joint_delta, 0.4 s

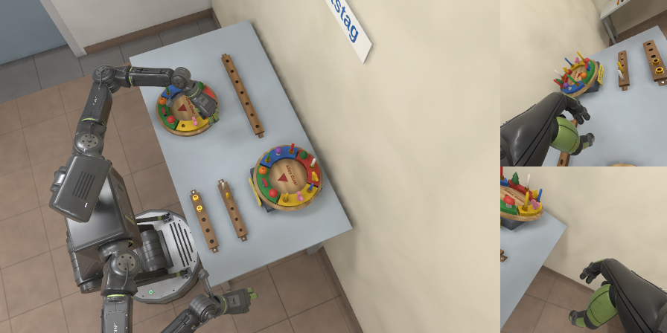R joints 59 111 -64 132 69 -48 44, 351 -431 234, 5 -1 -100, 99 -15 5, 60, tips 15 9 125, 24 84 126, 6 84 125, -10 40 66, -21 39 60. L joints 64 68 -60 99 101 -62 -32, 485 281 202, 3 -5 -100, -55 83 -6, 23, tips 15 -28 125, 24 -66 125, 6 -66 125, -10 -40 66, -21 -39 59. Torso joints 454. Base. Camera 347 -509 1712, 14 33 -93, 93 -37 1

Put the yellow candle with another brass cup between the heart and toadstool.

R500500500500500500500501t500500500i500500500m500501500r500500499l500500500 L514383473578382509652499t500500500i500499500m500500500r500500500l500500500
